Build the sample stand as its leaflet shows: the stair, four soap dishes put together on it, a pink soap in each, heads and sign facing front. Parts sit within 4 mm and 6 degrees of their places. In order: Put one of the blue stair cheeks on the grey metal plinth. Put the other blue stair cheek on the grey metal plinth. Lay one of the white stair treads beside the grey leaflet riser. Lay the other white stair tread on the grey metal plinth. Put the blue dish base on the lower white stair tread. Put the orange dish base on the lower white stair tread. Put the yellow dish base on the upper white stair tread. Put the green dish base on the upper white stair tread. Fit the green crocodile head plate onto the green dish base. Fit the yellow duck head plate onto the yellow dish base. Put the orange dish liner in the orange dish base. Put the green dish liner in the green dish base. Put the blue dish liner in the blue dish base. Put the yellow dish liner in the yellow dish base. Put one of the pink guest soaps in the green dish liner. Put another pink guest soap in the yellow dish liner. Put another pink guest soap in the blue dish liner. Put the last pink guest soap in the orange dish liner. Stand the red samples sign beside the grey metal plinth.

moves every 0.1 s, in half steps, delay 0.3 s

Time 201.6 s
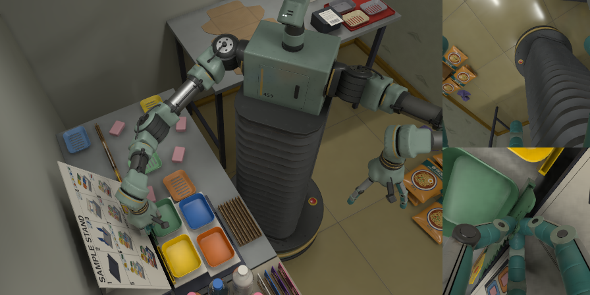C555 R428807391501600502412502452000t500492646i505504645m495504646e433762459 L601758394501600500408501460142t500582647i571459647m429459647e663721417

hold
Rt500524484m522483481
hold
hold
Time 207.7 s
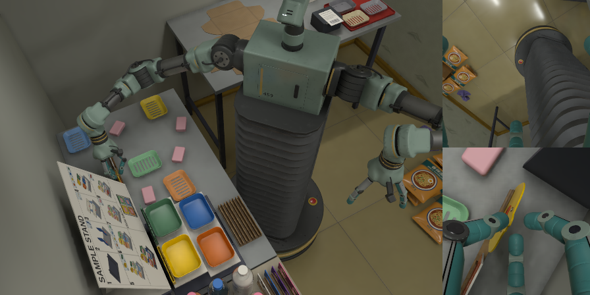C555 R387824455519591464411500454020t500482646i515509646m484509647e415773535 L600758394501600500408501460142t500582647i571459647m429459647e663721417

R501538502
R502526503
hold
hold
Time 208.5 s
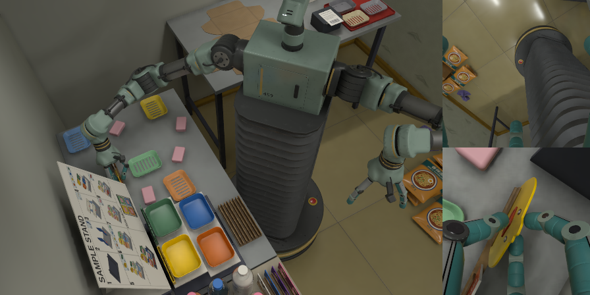C555 R386835455519591464411501454020t500482646i515509646m484509647e417779533 L600758394501600500408501460142t500582647i571459647m429459647e663721417

Rt500505500i496497500m505497500
Rt500505500i496497500m505497499
Rt500505500i496498500m505497499
Rt500505500i496498500m505497500
Rt500499500i496497500m500500499
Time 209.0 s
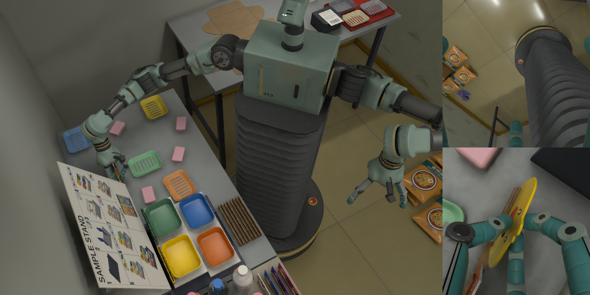C555 R386835455519591464411501454009t500488647i511507646m490506647e417779533 L600758394501600500408501460142t500582647i571459647m429459647e663721417

Ri496497500m499500499
Ri495496499
Rt500507497i495496496m506496497
Rt500517492i485491489m517490490
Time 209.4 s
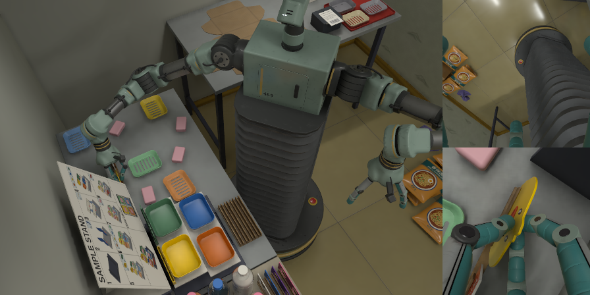C555 R386835455519591464411500454005t500488647i508505647m491506647e417779533 L600758394501600500408501460142t500582647i571459647m429459647e663721417

Rt500524486i477486480m526485480
R501486502t500524485i475484478m527484478
R501466502
R504442499i475484478m525484479e489476506
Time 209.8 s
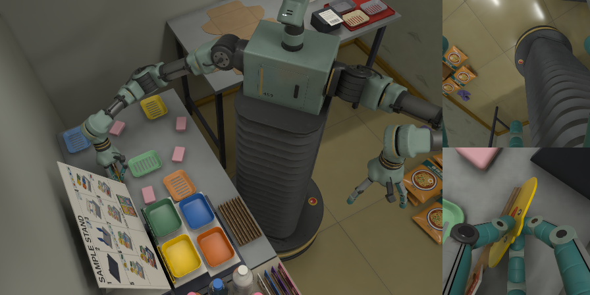C555 R386835455519591464411501454000t500491646i505504646m494504645e417779533 L600758394501600500408501460142t500582647i571459647m429459647e663721417

R510424500e485464514
R523412497e483458518
R540408497e481452522
R563404490
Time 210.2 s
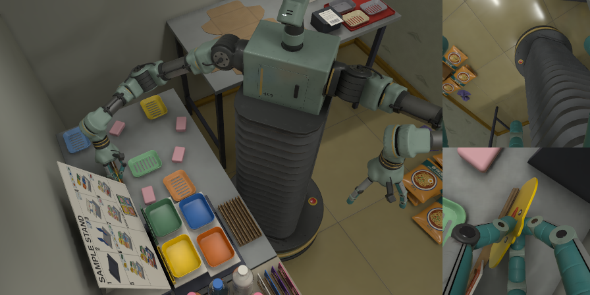C555 R386830455519591464411500454000t500492646i505504646m495504645e416777534 L600758394501600500408501460142t500582647i571459647m429459647e663721417

R584402482500500500500
R605404470
R623406457e485464486
R633412444e487484460
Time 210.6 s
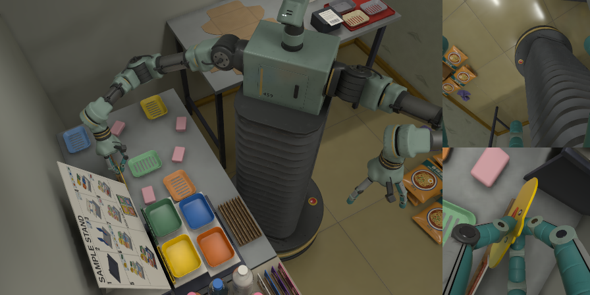C555 R395814453519591464411500454000t500492646i505504646m495504645e413767539 L600758395501600500408501460142t500582647i571459647m429459647e663722417

R637420429e488500424
R633430417e491516396
R625438403e497522370
R613446391e505524351
